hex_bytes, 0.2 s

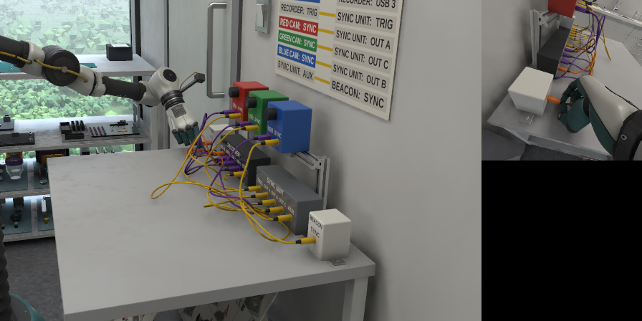R -101 478 1548, 39 92 6, 23 -4 -97, 0, tips 15 42 105, 19 55 107, 6 45 63, -10 43 56, -22 42 51. Base. Camera 494, 1 31 95, 100 -3 0

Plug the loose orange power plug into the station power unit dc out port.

7ED806801800800800FF5800800800800800800800800800800800800800800800800800800
